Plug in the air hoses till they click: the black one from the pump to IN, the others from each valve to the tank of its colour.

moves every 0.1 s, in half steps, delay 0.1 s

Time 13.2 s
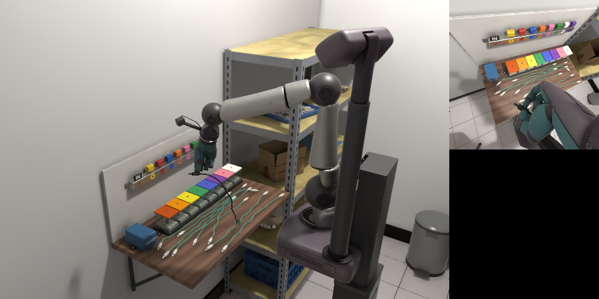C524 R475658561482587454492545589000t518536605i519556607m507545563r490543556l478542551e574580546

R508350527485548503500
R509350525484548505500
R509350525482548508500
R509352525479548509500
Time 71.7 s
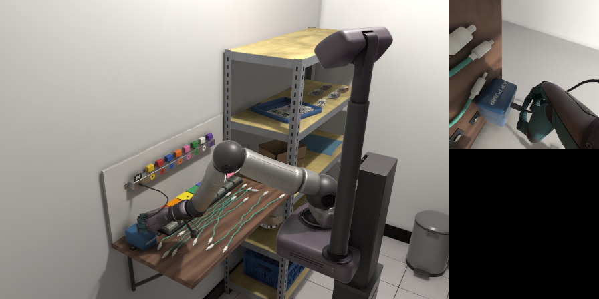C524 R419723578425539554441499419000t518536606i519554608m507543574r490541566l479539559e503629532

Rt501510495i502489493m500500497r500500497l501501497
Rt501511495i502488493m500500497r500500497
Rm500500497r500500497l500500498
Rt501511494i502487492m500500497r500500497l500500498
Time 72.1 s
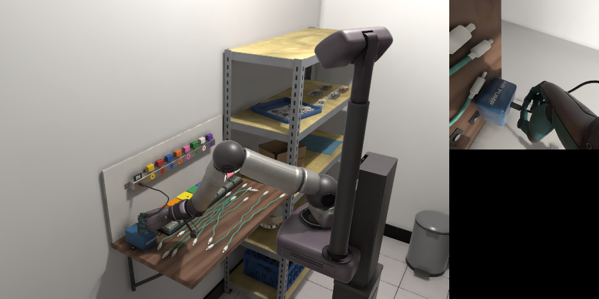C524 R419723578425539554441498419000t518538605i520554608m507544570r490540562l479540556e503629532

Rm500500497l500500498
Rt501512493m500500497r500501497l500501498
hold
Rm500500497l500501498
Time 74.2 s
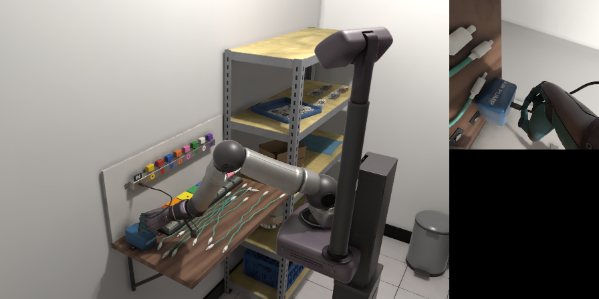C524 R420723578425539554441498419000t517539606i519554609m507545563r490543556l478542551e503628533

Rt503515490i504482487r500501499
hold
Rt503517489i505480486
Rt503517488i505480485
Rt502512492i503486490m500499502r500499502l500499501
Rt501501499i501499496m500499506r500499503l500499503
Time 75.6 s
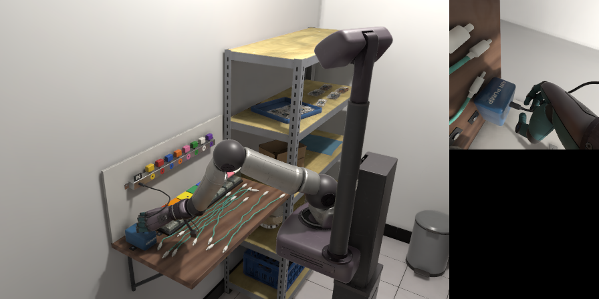C524 R419723578425539554441499419008t518531606i518564608m506543574r490541566l479539559e503628533

hold
R504500500499500502500
hold
hold
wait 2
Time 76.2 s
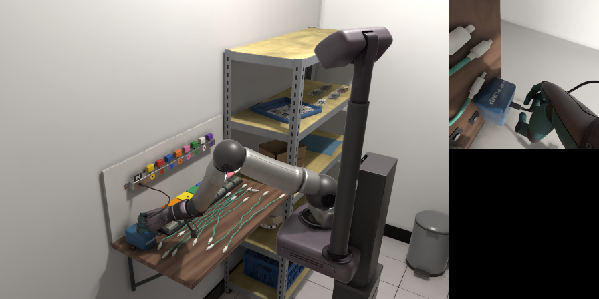C524 R420723578425539554441498419008t518531607i518564608m506543574r490541566l479539559e503628533

hold
R512492495t500497500i500502500
R521486487498500499500
R536478477495500497500
R547474469490502494500
R554474469474506485500
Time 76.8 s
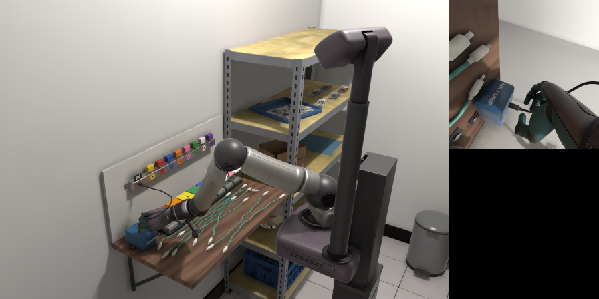C524 R422722577425540553441498419011t518528607i518565608m506543574r490541566l479539559e504626532

R556478470458512477500
R564482467447516468500
R576488462442518465500e559420531
R587492459441520462500
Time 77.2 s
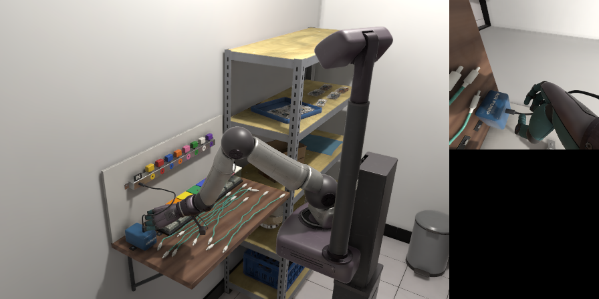C524 R430719572432555548437490423011t518528607i518566608m506543574r490541566l479539559e511616533

R595496457441522462500
R599498462444526462500
R603504468444528462500
R608508476444530462500
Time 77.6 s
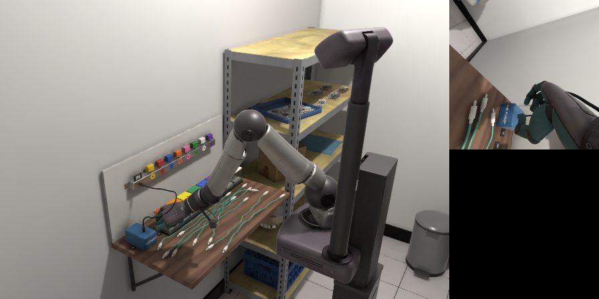C524 R444719565450580534426482435011t518528607i518566608m506543574r490541566l479539559e520605539

R612512485445532462500
R617516497447536463500
R620520507448540466500
R623524518450544467500
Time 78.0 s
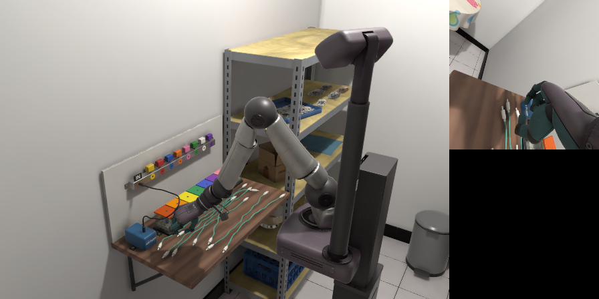C524 R461722561471595516413481454011t518528607i518566608m506543574r490541566l479539559e528598546

R624528524449546472500e517492551
R626530529450548474500
R628532533453552478500
R630534534452554483500
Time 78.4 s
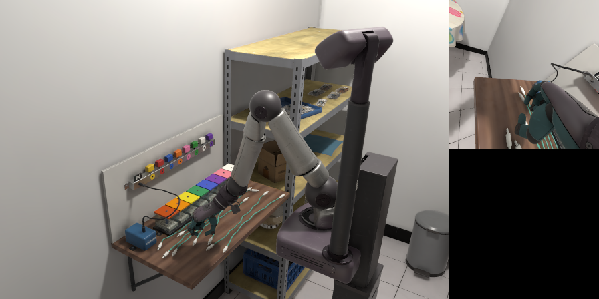C524 R480726564488599495403487480011t518528607i518566608m506543574r490541566l479539559e531595554

R629536536455556486500
R620540535454556492500
R602544534455556495500
R562546528460552498500
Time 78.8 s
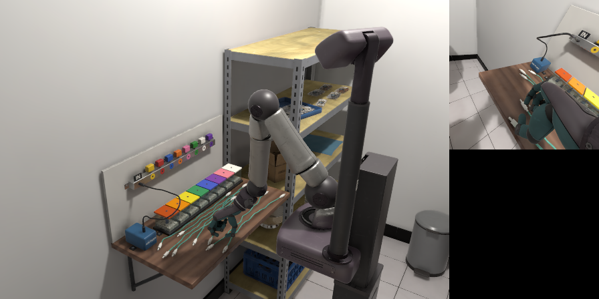C524 R499731568491596473401494510011t518528607i518566608m506543574r490541566l479539559e530599565

R521544519465544501500
R499532511477530501500
hold
hold
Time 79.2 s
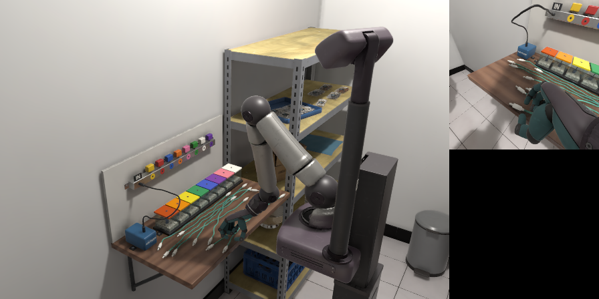C524 R505738571484589458406499535011t518528607i518566608m506543574r490541566l479539559e525608578

R500500500497502501500
hold
hold
hold
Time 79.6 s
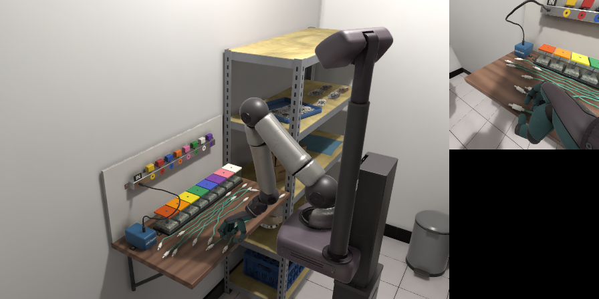C524 R504739572482588456407500538011t518528607i518566608m506543574r490541566l479539559e525609579

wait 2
R487518490
R473536483503502499500e457538490
R471552479e445554492
R478554483e449558497
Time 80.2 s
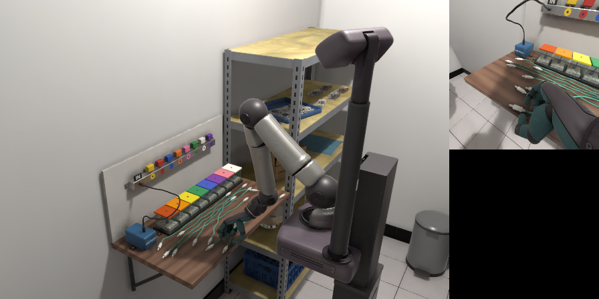C524 R503740571482588456408500538011t518528607i518566608m506543574r490541566l479539559e523611579

R490540490
hold
hold
Ri499501501
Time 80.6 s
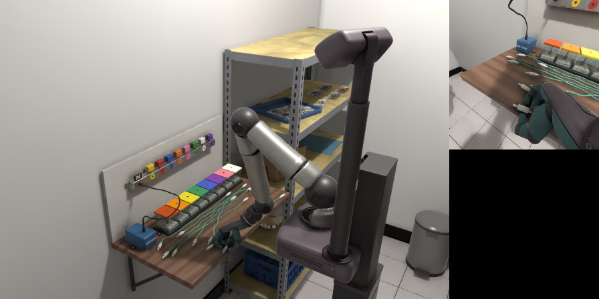C524 R500747569482588457408500539011t518528607i518565607m506543574r490541566l479539559e516618579

hold
hold
Rt500505500i500496501
hold
Rt500503500
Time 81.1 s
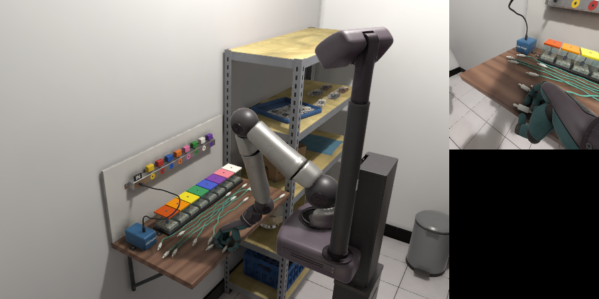C524 R500747569481589457408499539010t518529607i518564607m506543574r490541566l479539559e516618579

Rt500499499i500496501
Ri500496501
Ri500496501
Ri500496501
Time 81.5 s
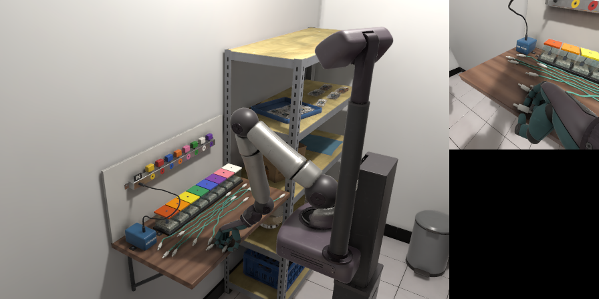C524 R499747569481589457408499539009t518528607i518560607m506543574r490541566l479539559e516618579

Ri500496501
Ri500496501
Ri500496501
Ri500496501
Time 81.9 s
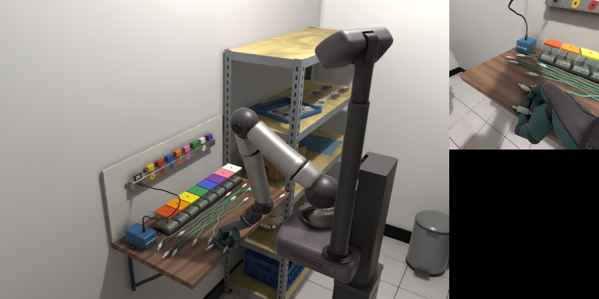C524 R499747569481589457408499539007t518528606i519556607m506543574r490541566l479539559e516618579

Ri500496501
Ri500496501
Rt500503499i500499500
Rt500510496i501494496m500500498r500500498l500501499
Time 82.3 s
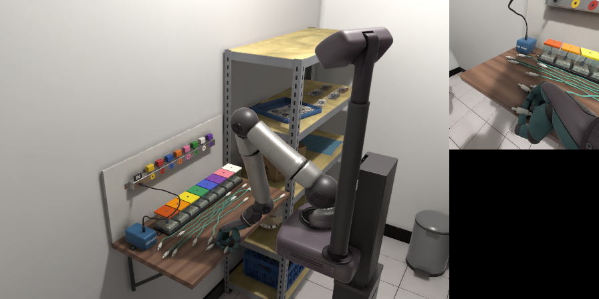C524 R499747569481589457408499539005t518528607i519552607m506543574r490541566l479539559e516618579

Rt501517493i503488492m500500497r500500497l501500497
Rt501518491i503486491m500500497l501501497
Ri503485491m500500497r500500497
Rt501517490m500500497r500500497l501500498
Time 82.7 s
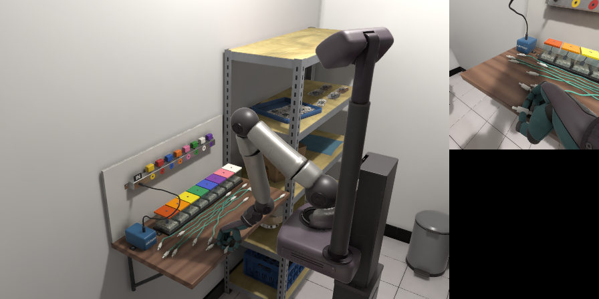C524 R500747568482589457408500539001t518532607i519553607m506543571r490541563l479539556e516618579

Ri503484490m500500497l500500498
Rm500500497r500500497l500500498
hold
R500494500m500500497r500501497l500501498
R501478498
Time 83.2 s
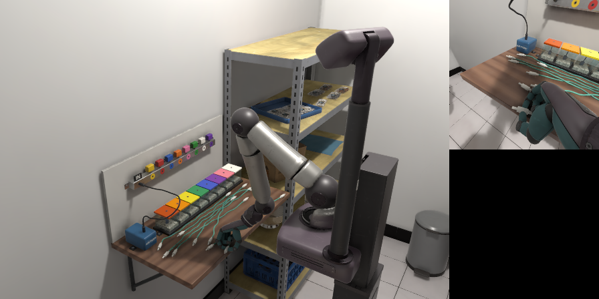C524 R500747568482589457408500539001t518533607i519553607m506543566r490541559l479540554e516618579

R498454499501506494500
R491424500502518488500m500501498r499501498l500501499
R485400498506528478500t501511493i502487491l500501499
R475380500507538474500t501506496i502491495m500501498l500501498
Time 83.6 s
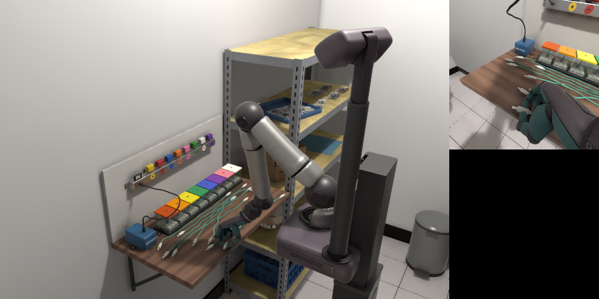C524 R499740569483590459410503543000t518533607i519553608m506544564r490542557l478541552e520611575

R468368500508542473500m500501499r500501499
R467358502510546474500t501509495i500489493
R469354501509548475500t502511493i497488492
R472350500508550477500t503512492i498486490
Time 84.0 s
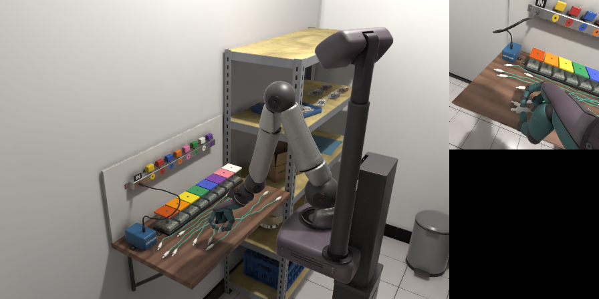C524 R494721569488593466422512562001t517533607i522553608m506545562r490543556l478542550e543589558

R477346501506550481500t503514491i503484489l500500501
R479344500504550484500t502515490i504483488
R478344502502552488500
R480344503500552488500t501515491
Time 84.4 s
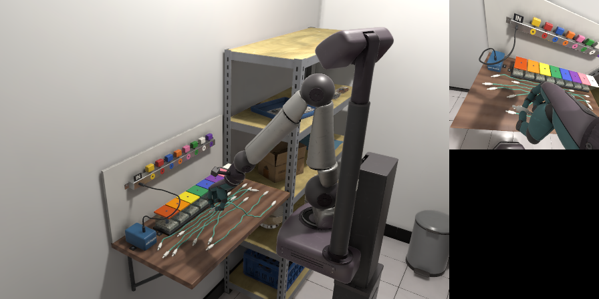C524 R490699569489595472442516580001t519534607i519553608m506545562r490543556l478542551e569581547

R479346504498552492500
R479346504494552494500
R481348505490552497500
R481348505487552499500
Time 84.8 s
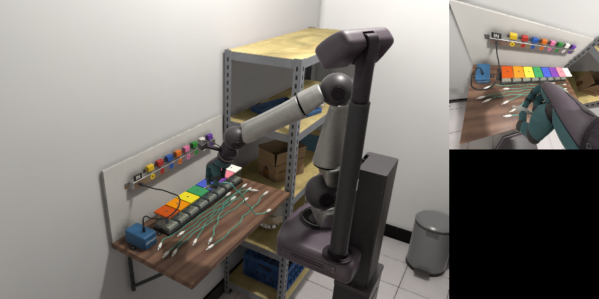C524 R486675570485596475467519592001t518534607i519553608m506545562r490543556l478542551e583580546

R481350505483550502500
R481354505479550504500
R483358506476548505500
R483360506474546506500
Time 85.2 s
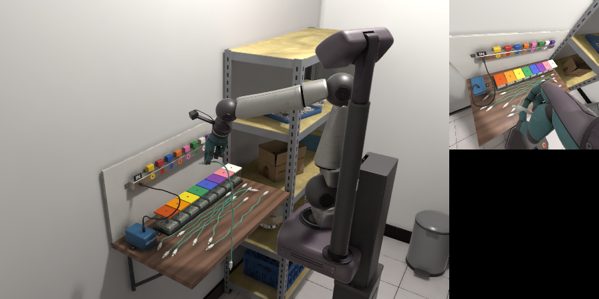C524 R483653570477593471492527596001t518534607i519553608m506545562r490543556l478542551e586580546

R484364507471544507500
R485368506470544508500
R485374506467542509500
R485376506466542508500
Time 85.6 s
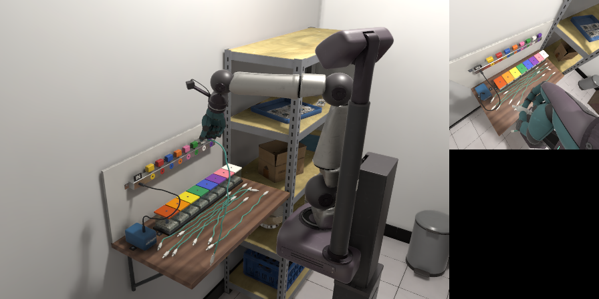C524 R479632571466587465513541590001t518534607i519553608m506545562r490543556l478542551e584580546

R477384512464540507500
R468396521464538507500
R456436530462538506500
R451492539461536508500
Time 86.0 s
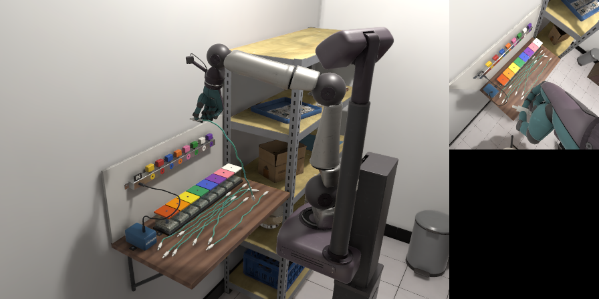C524 R475614572454579458529557577001t518534607i519553608m506545562r490543556l478542551e577580546

R448552544467530506500
R450596548476520505500
R452620549t501510494i503486490
R455632548t501507496i503488492l500500499
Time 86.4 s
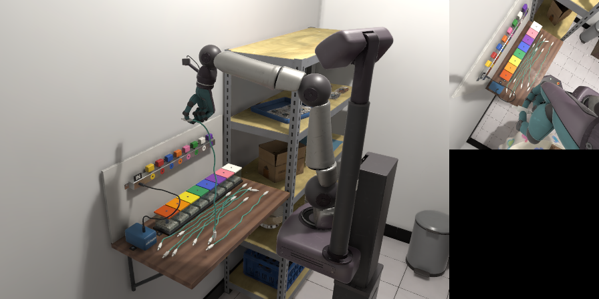C524 R466621579446570454538570561001t518534607i519553608m506545562r490543556l478542551e567581548

R455638548t501509495i503487491
R454638550t501511494i504485490l501500500
R453638551t501513492i504484488
R452636553t501515492i504483487
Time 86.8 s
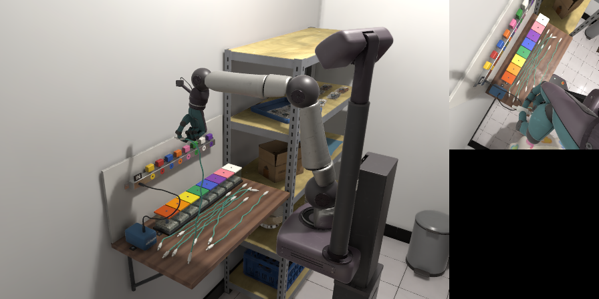C524 R458641586445569453538571560001t519533607i519553608m506545562r490543556l478542550e558583550

R453634556
R453632556t501514492
R452632558
R449630558
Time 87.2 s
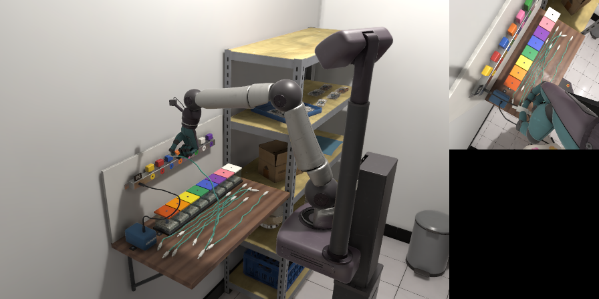C524 R451662594445569453538571560001t518533607i519553608m506545562r490543556l478542551e547587554

R447630562
R446628564
R450616561
R455596552
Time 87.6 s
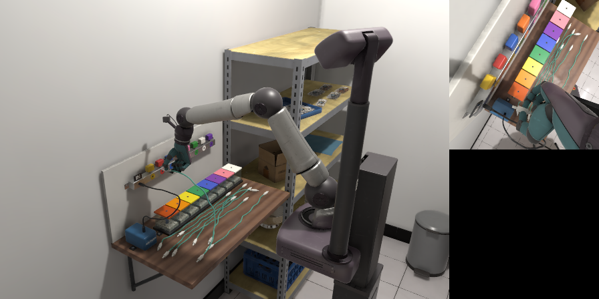C524 R442682603445569453538571560001t518533607i519553608m506545562r490543556l478542551e533595561

R462570543
R465544533
R472526526t500510495i503486490
Rt500505497i502489493r500501499
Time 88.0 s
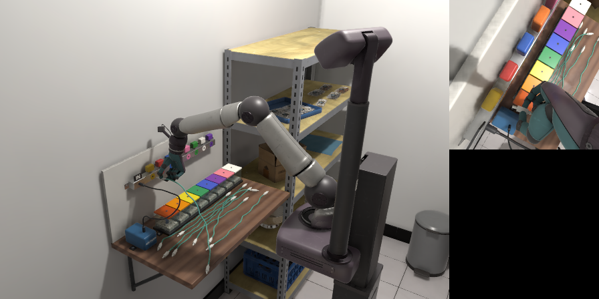C524 R435693610445569453538571560001t518533607i519553608m506545562r490543556l478542551e524604568

Rt500504497i502490493
hold
R502498501t500505497
hold
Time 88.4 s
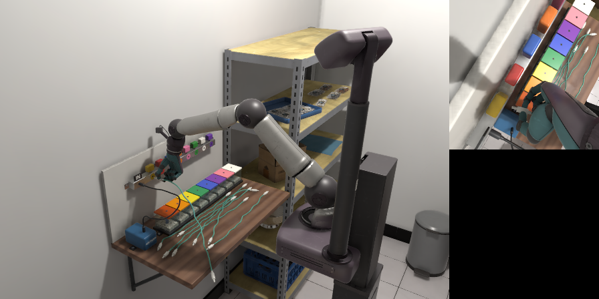C524 R433694611445569453538571560001t518533607i520553608m506545562r490544555l478542551e522607569

hold
hold
hold
hold
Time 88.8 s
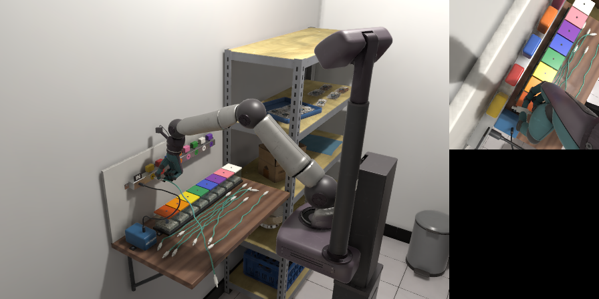C524 R433694611445569453538571560002t518533607i520553608m506545562r490544555l478542551e522607569

hold
hold
hold
hold
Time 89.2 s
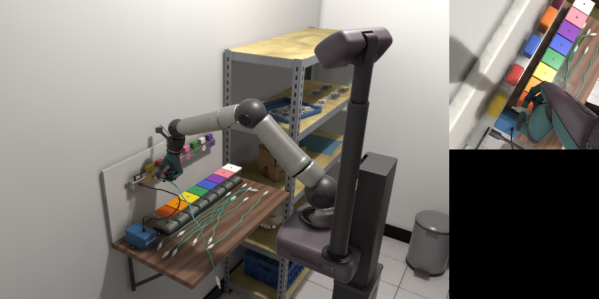C524 R433694611445569453538571560002t518533607i520553608m506545562r490544555l478542551e522607569

hold
hold
R501498503503508502500
R500498504504516505500
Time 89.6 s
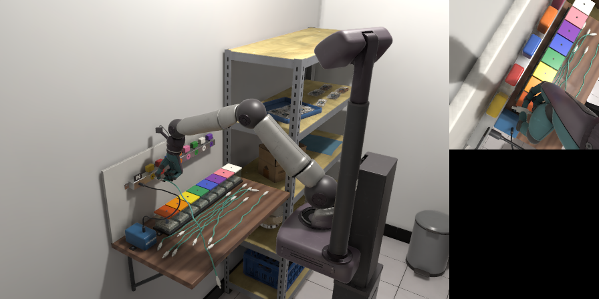C524 R433694611445569453538571560002t518533607i520553608m506545562r490544555l478542551e522607569

R498498503505524507500
R497500505507528508500
R497500505507528508500
R495500504507528508500
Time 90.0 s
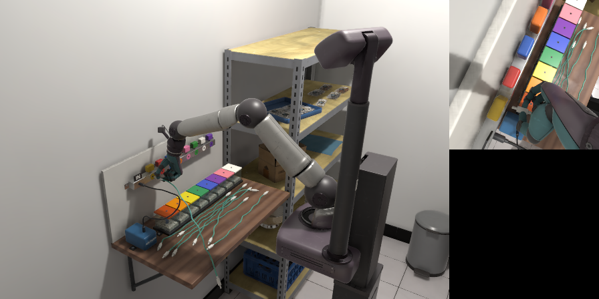C524 R432694612437568462542570557002t518533607i520553608m506545562r490544555l478542551e522606567

R495500504
R494498506504512505500
R494498506
R495498509
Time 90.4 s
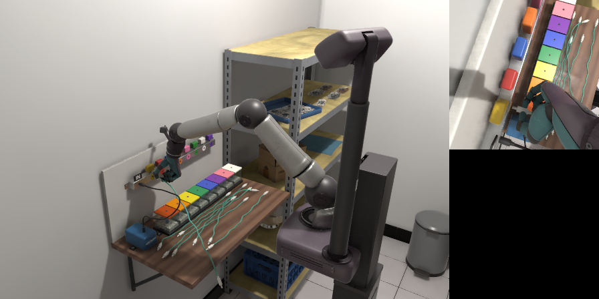C524 R431694613432567471546570554002t518533607i520553608m506545562r490544555l478542551e522605564

R493498508
R493498508
R492498509t502506497i502489493
R491498509t503507496i502487491r500499500
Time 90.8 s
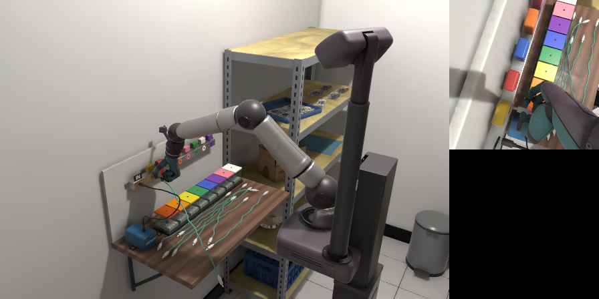C524 R430694614432567471546570554001t517533607i520554608m506545562r490544555l478542551e521606564

R491498509t503509495i503486490
Rt504511494i504485489
Rt504512494i504483488
Rt504514493i504482487
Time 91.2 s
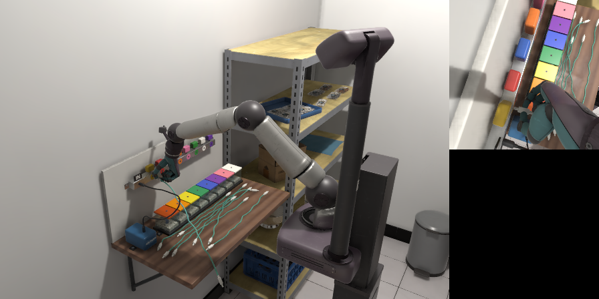C524 R430695614432567471546570554001t516534607i519554608m506545562r490543556l478542551e520607564

Rt505514493
hold
R496496507
R503496502
